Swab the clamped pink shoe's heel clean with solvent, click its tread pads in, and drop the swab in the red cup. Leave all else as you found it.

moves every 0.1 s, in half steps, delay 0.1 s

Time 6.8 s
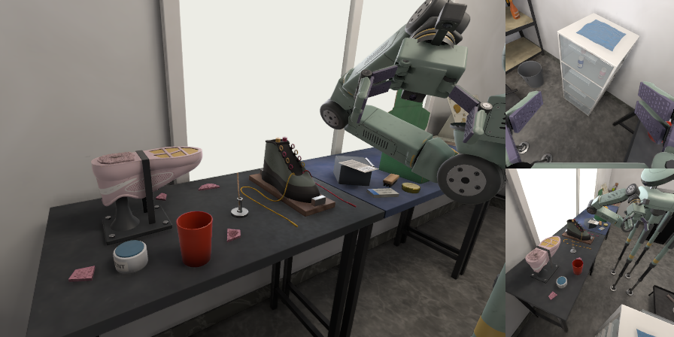C519 R551514334457557430410484541120e568525455

hold
B500502499
B500505498
B500511497
B501517495
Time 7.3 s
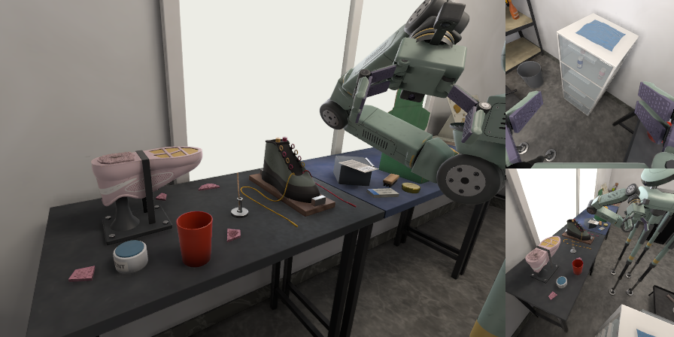C519 R550514334457557430411484542120e567525454

B501522493
B501526491
B501530490
B502534488
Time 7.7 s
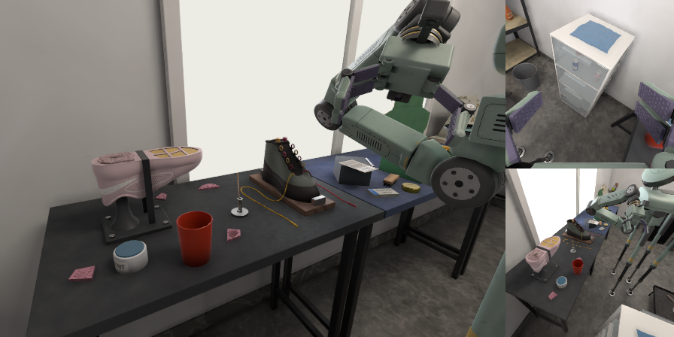C519 R542514330455557431412484544120e562525451

B502536488
B502538487
B502540487
B502541486
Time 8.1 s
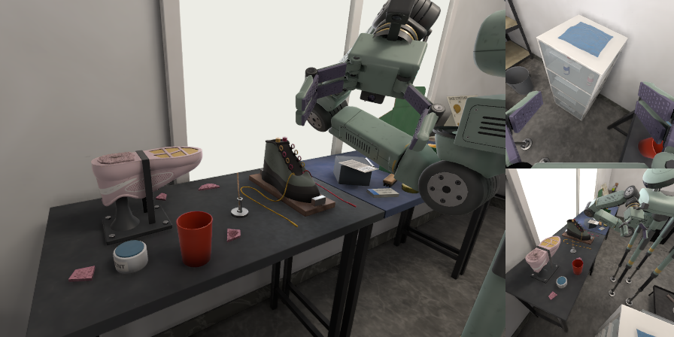C519 R528514325453557433413484547120e553525445

B502542486
B502541486
B501539487
B501536488
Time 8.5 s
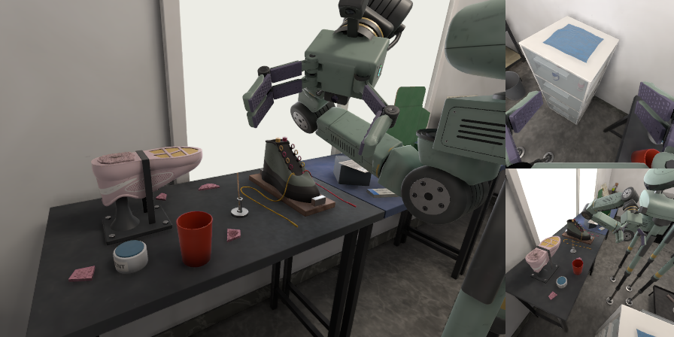C519 R512514320450557435415484551120e543525438

B501534489
B502531490
B502527491
B501522492
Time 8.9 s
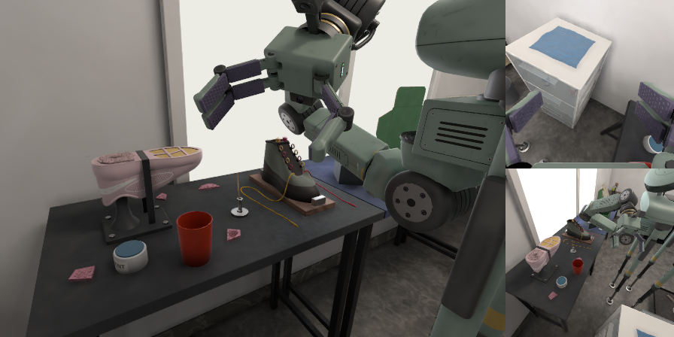C519 R500514316448557437417484554120e534525433

B500517494
B500512496
B500507498
hold
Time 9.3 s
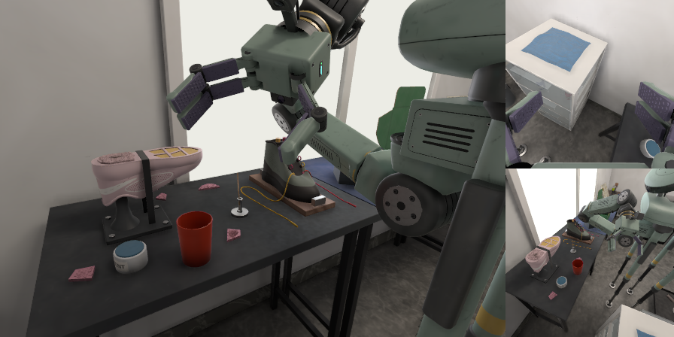C519 R495514314447557438418484555120e530525430

hold
hold
hold
hold
R501508518499506492500
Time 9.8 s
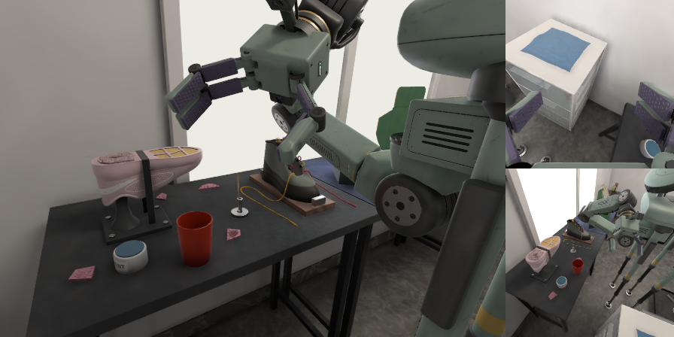C519 R494514314447557438418484555120e529525430

R501516538501514484493
R500524554500520480500
R501528562500524476486
R503530568500526474500
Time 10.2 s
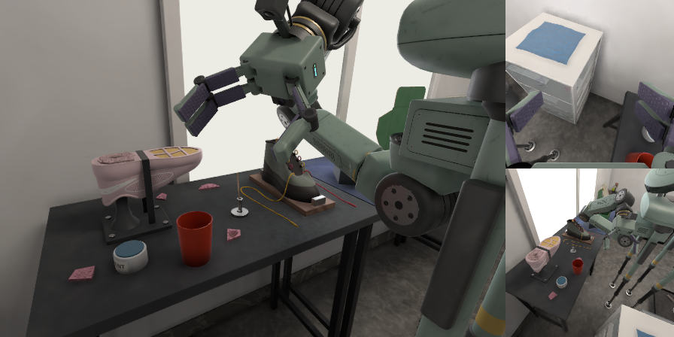C519 R494517321447562443422492562117e534526433

R503530568502526476489
R501530566502528476500e540508519
R501528568502530476488e539506517
R501528568502530478500
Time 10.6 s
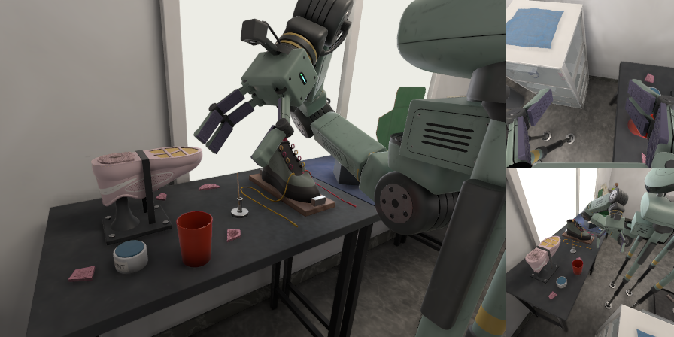C519 R495524336449572453437505577099e544529439

R501528570502530480488
R503528570502532480500
R503528570505532482489
R501528568505532484500
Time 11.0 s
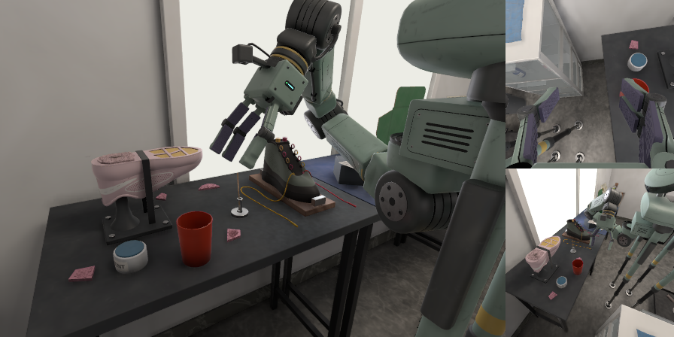C519 R495530352452581466458513590084e555530443

R501528568503534484488
R503526568503534486500e545500507
R503526570505534488488e540498503
R501526570505536488500e542496503
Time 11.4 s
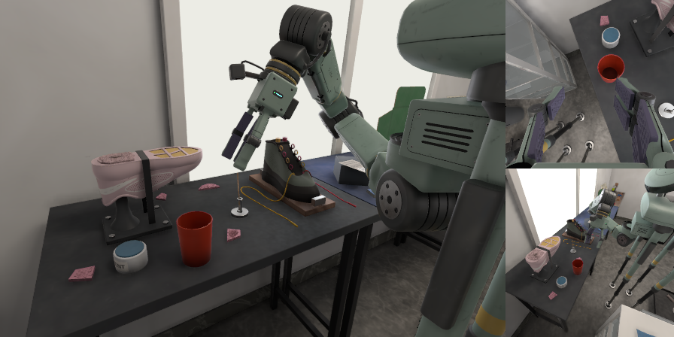C519 R496537367456587479483515597069e566530445

R501526570505536490489
R503528572505536490500
R503528570505536492489
R503526570508536493500
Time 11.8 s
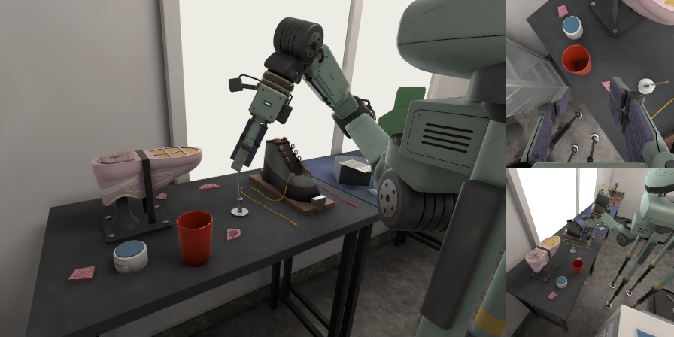C519 R496543383460591493511512599054e575530445

R503524570508536495488
R503526570508536495500
R503526570508536497492e551470486
R503524564508536499500e551464484
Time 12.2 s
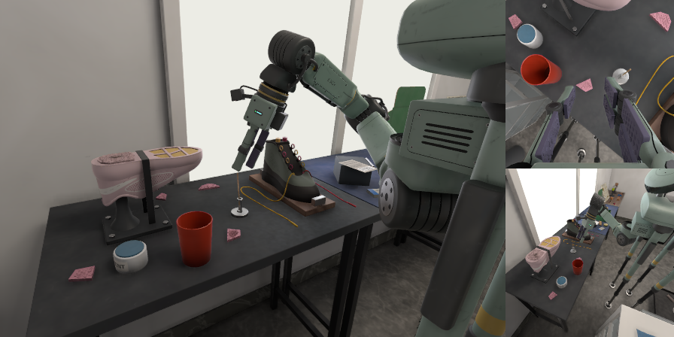C519 R497549398464593509539507592039e584528444

R503524560508536499500
R500528552508536501500
R499528542508536503500
R500524528508534505500
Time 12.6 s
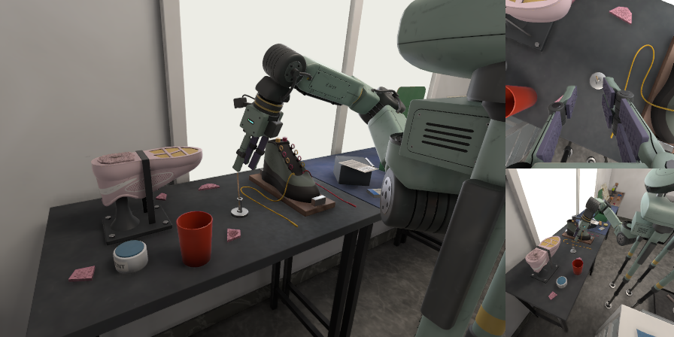C519 R497554412469592523562502578036e592522441

R499520516508530505500
R498512506506518502500
hold
hold
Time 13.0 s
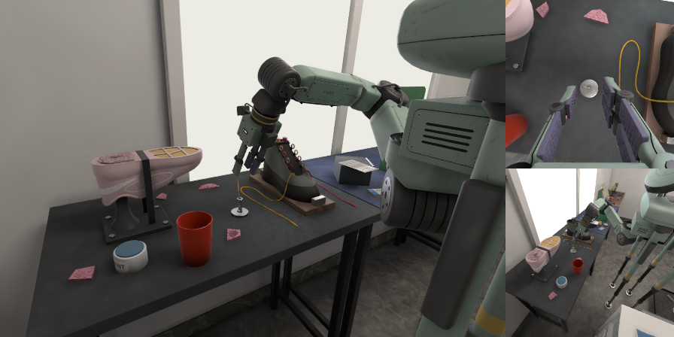C519 R497559416472590534577500564036e591518440

hold
R496516502
R494532504
R492542507498500500500
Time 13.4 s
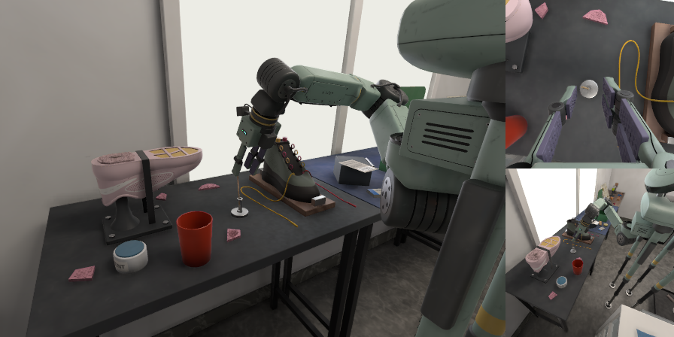C519 R497560416472590534577500563036e591518440

R492546507
R492548507
R492546507
R494536506
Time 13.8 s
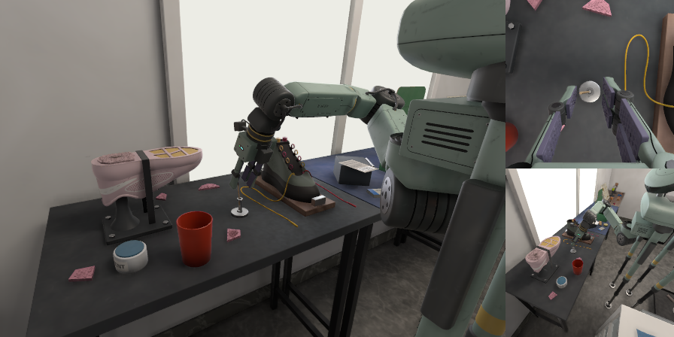C519 R495570417472590534577500563036e590522442

R496526504
R498514502
hold
hold
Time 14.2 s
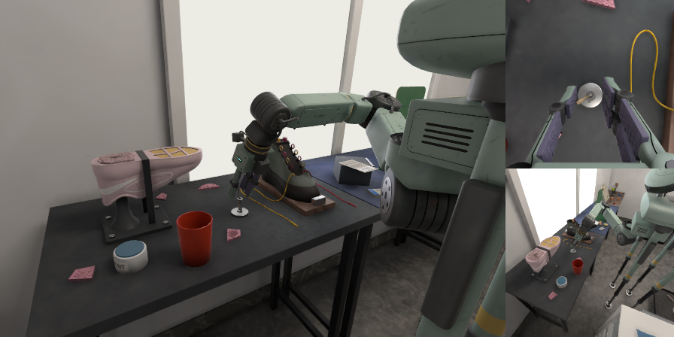C519 R494576418472590533577500563036e590525443

R500498500500500500464
hold
R500500500
hold
hold
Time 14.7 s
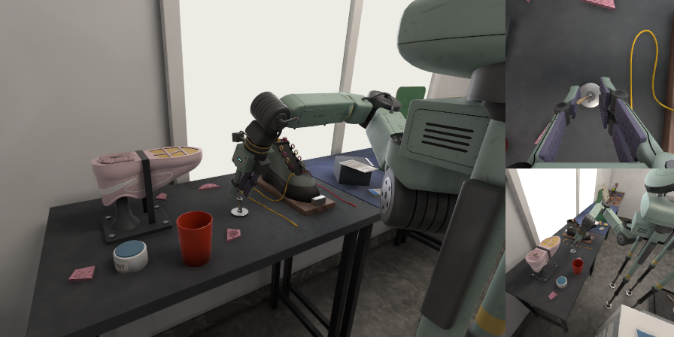C519 R494576418472590533577500563023e590525443

hold
hold
hold
hold
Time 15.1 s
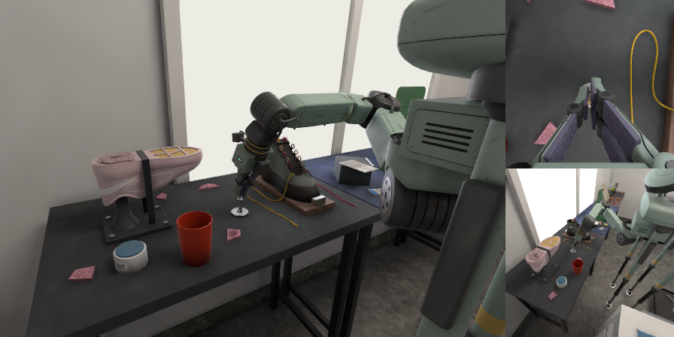C519 R494576418472590533577500563002e590525443

hold
hold
hold
hold
